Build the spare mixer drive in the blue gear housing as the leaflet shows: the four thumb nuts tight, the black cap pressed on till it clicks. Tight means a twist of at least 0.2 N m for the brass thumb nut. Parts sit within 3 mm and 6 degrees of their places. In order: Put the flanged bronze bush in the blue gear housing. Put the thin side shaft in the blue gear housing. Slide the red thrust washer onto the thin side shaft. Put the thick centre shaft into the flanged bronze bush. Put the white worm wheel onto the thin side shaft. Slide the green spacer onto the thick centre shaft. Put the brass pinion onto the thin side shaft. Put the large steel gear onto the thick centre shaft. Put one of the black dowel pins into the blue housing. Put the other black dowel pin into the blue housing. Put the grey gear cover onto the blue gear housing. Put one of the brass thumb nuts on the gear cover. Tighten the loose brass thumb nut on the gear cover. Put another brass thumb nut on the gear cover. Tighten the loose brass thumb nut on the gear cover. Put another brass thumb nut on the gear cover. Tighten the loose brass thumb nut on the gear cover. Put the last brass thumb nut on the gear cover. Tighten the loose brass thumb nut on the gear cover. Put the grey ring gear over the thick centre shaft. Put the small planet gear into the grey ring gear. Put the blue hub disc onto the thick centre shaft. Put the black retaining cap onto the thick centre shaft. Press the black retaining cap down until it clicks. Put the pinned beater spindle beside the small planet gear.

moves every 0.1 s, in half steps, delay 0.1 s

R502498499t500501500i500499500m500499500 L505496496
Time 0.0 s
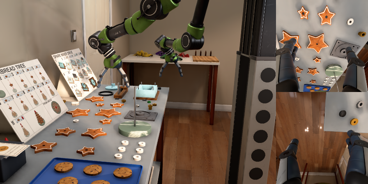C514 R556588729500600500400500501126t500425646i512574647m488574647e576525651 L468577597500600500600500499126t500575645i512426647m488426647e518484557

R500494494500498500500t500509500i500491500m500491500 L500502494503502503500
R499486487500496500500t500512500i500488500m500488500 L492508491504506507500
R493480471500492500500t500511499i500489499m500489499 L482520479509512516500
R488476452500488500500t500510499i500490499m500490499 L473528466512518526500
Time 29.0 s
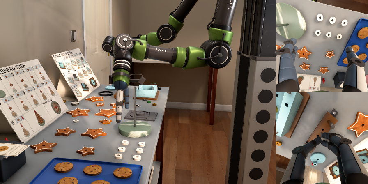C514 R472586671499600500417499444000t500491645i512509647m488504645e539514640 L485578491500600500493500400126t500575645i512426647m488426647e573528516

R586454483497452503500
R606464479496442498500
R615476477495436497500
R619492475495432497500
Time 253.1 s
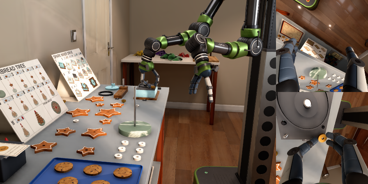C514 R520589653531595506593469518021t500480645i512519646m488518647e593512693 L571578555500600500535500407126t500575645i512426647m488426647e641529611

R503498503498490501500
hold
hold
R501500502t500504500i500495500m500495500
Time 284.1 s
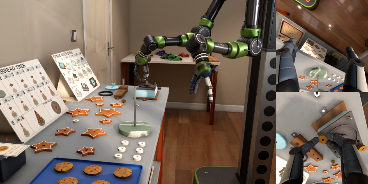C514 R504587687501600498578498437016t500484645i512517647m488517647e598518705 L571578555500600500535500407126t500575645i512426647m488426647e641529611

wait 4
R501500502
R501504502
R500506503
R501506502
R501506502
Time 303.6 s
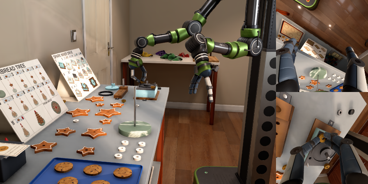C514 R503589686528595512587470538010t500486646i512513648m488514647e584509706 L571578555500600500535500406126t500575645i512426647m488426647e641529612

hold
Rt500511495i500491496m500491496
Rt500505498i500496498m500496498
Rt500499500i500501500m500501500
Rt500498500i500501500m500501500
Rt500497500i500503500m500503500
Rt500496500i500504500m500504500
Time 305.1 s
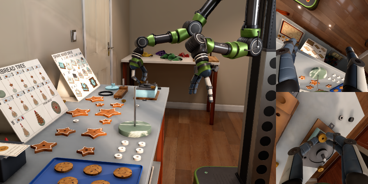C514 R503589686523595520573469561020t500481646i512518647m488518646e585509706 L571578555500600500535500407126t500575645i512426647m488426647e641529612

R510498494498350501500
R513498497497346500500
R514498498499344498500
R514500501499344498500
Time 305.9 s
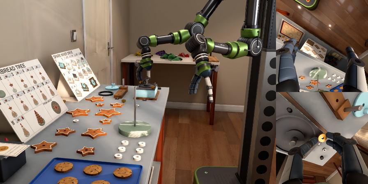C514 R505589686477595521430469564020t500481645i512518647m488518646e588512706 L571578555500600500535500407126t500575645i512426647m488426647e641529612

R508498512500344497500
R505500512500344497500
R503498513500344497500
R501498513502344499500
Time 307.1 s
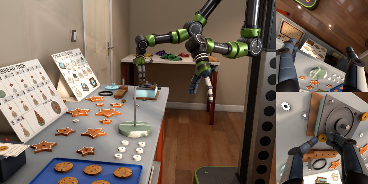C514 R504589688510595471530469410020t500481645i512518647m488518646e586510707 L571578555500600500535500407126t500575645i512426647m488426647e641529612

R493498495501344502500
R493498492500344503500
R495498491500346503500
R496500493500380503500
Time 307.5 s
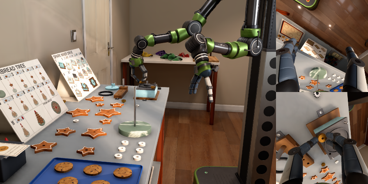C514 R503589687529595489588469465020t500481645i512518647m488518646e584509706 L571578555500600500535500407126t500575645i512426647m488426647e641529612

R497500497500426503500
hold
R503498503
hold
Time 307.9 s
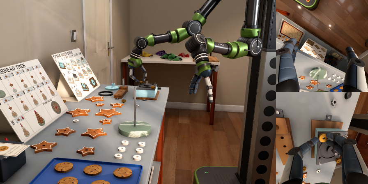C514 R502589686530595502595470504020t500481645i512518647m488518646e584509706 L571578555500600500535500407126t500575645i512426647m488426647e641529612

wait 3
Rt500502500i500498500m500499500
Rt500505500i500495500m500496500
Ri500495500
Rt500505500i500495500m500496500
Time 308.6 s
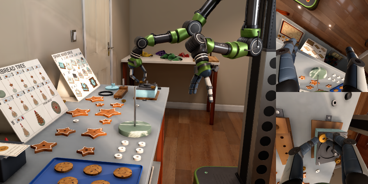C514 R502589687530595502595470505017t500483645i512517647m488517646e584509706 L571578555500600500535500407126t500575645i512426647m488426647e641529612

Rt500500499i500495500m500500501
R503500500t500503499i500497499m500498499
Rt500507497i500495497m500495498
Rt500508497i500494497m500494498
Rt500508497m500494498
R503498503500520500500
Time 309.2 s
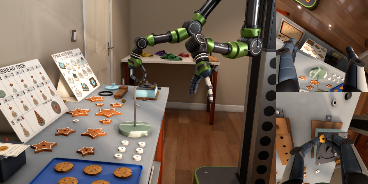C514 R502589687530595502595470505011t500486645i512514647m488515647e584509706 L571578555500600500535500407126t500575645i512426647m488426647e641529612

R502498506500546500500
R504498507500584500500i500493497m500493497
R506498510501616502500t500508497
R509498511501640502500t500509497i500492497m500492497
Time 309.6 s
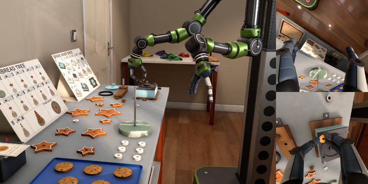C514 R503589687530595493592469478011t500486645i512514647m488515647e584509706 L571578555500600500535500407126t500575645i512426647m488426647e641529612

R509498511501652502500t500510496
R511498509501656502500m500492497
R512498508503656500500
R514498504503656500500
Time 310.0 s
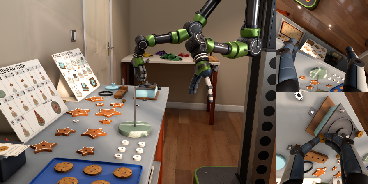C514 R504589688515595473546469417011t500486645i512513647m488515647e586510707 L571578555500600500535500407126t500575645i512426647m488426647e641529612

R515498502503658500500
R514498498502658499500
R513498497502658499500
R512498495500656497500
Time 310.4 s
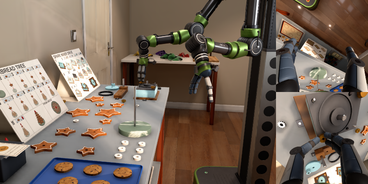C514 R505589688488595472465469411011t500486645i512513647m488515647e588512707 L571578555500600500536500407126t500575645i512426647m488426647e641529612

R510498494500656497500
R508498491500656497500
R505498490500656497500
R504498489499658498500
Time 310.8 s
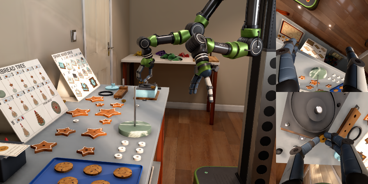C514 R506589687471595491410469469011t500486645i512513647m488515647e589512707 L571578555500600500536500407126t500575645i512426647m488426647e641529611

R501498489499658498500
R498498491499658498500
R496498493497658500500
R495498494497658500500
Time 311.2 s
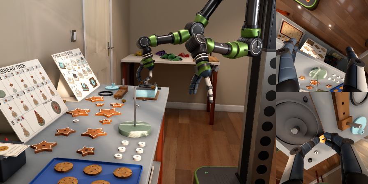C514 R506589686474595517419469549011t500486645i512513646m488515646e588512706 L571578555500600500536500407126t500575645i512426647m488426647e641529611

R493496495497658500500
R492496497497658500500
R492496499498658501500
R491496502497658503500
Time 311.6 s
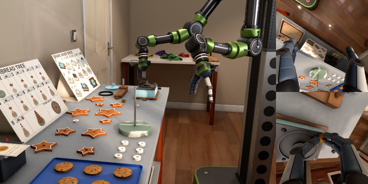C514 R504589685496595531486469594011t500486645i512513647m488515646e586510705 L571579555500600500536500407126t500575645i512426647m488426647e641529611

R491496505498656504500
R494496508498656504500
R495496510500656503500
R495496507500622503500
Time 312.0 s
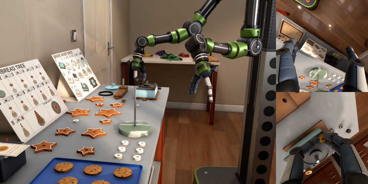C514 R503589686521595523563469571011t500485645i512512646m488514646e585509706 L571578555500600500535500407126t500575645i512426647m488426647e641529612

R498498504500574503500
R498496501500534503500
hold
hold
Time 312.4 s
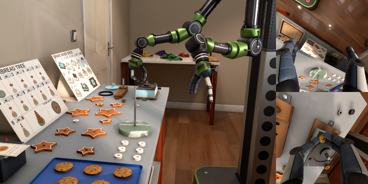C514 R503589686528595512587470538011t500486645i512513647m488514647e584509706 L571578555500600500535500406126t500575645i512426647m488426647e641529612

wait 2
R503498500
Rt500505498i500496498m500495498
Rt500498500i500501499m500500499
Rt500495501i500504500m500503500
Rt500495501i500505500
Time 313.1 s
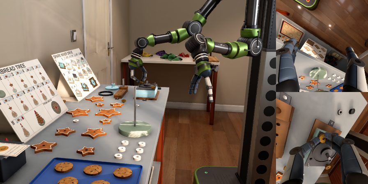C514 R502589686528595512588470537013t500485645i512514646m488516646e584509706 L571578555500600500535500407126t500575645i512426647m488426647e641529612

hold
R503498500500492500500i500502500
R504498499500468500500
R506498498500436500500
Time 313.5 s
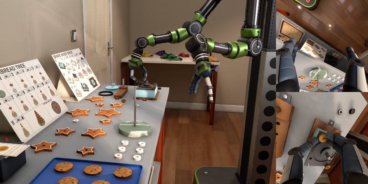C514 R503589686527595512587470538020t500481646i512518647m488518647e584509706 L571578555500600500536500407126t500575645i512426647m488426647e641529611

R509498495500398500500
R510498494500370500500
R513498494497354500500
R513498494497346500500
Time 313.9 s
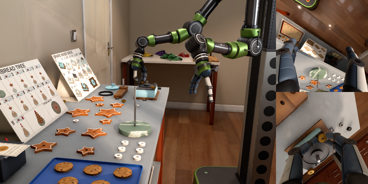C514 R504589685517595526553469579020t500481646i512519647m488518647e585510706 L571578555500600500535500407126t500575645i512426647m488426647e641529612

R514500498497344500500i500499500
R513500499497344500500
R514500504499344498500
R514500507499344498500
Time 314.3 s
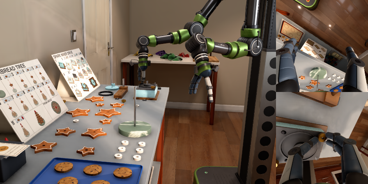C514 R505589685491595529474470591019t500481645i512518647m488518647e587511706 L571578555500600500535500407126t500575645i512426647m488426647e641529612

R514500509500344497500
R511500512500344497500
R509500513502344499500
R506500513502344499500
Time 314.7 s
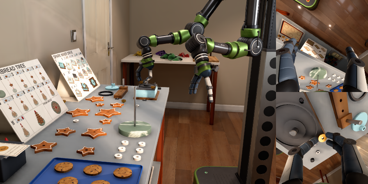C514 R506589686472595512413469538019t500481645i512518647m488518647e588512707 L571578555500600500535500407126t500575645i512426647m488426647e641529611

R505500514502344499500
R502498514500344497500
R501498513500344497500
R496498511502344499500
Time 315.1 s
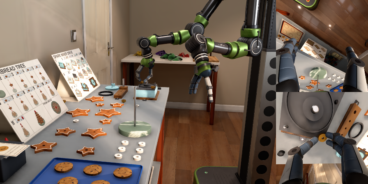C514 R505589688472595486415469458020t500481646i512518647m488518647e588512707 L571578555500600500535500407126t500575645i512426647m488426647e641529611

R495498510502344499500
R492498507503344500500
R491498505503342500500
R491498502501342502500
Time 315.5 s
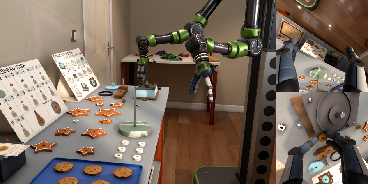C514 R504589688493595470478469408020t500481646i512518647m488518647e587511707 L571578555500600500535500407126t500575645i512426647m488426647e641529612

R492498499501342502500
R492498499501344502500
R492498497501344502500
R493498492501344502500
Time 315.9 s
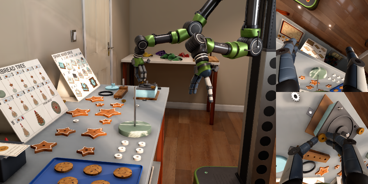C514 R503589688519595475557469424020t500481646i512518647m488518647e585510707 L571578555500600500535500407126t500575645i512426647m488426647e641529612

R495498491500344503500
R496498493500358503500
R497500497500402503500
hold
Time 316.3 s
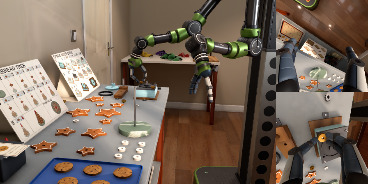C514 R503589687531595497595469491020t500481646i512518647m488518647e584509706 L571578555500600500535500407126t500575645i512426647m488426647e641529612

hold
hold
hold
hold
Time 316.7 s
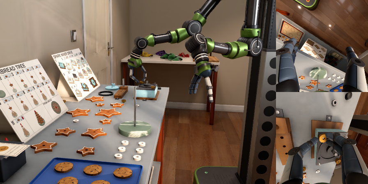C514 R502589687530595502595470505020t500481646i512518647m488518647e584509706 L571578555500600500535500407126t500575645i512426647m488426647e641529612

hold
R503498500
Rt500506500i500495500m500495500
hold
Rt500506500i500495500m500495500
Rt500501500i500499500m500499500
Rt500505497i500496498m500496498
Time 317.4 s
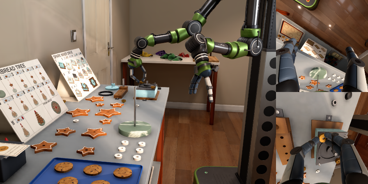C514 R502589687530595502595470505013t500485646i512515647m488515647e584509706 L571578555500600500535500407126t500575645i512426647m488426647e641529612

Rt500509496i500493497m500493497
R503500503500508500500t500512495i500491496m500491496
R502498506498532501500t500510496i500492497
R504498507500564500500t500507498i500494498m500493498
R506498510500602500500
R508498512500630500500
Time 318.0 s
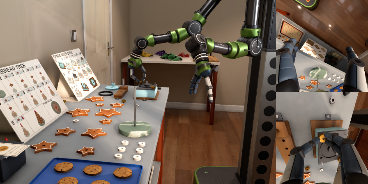C514 R502589687530595497595470491011t500486645i512514647m488515647e584509706 L571578555500600500535500407126t500575645i512426647m488426647e641529612

R511498512501646502500t500509496m500493497
R512498511501652502500t500510496i500493497m500492497
R514498509503656500500t500511495
R514498507503656500500i500492497
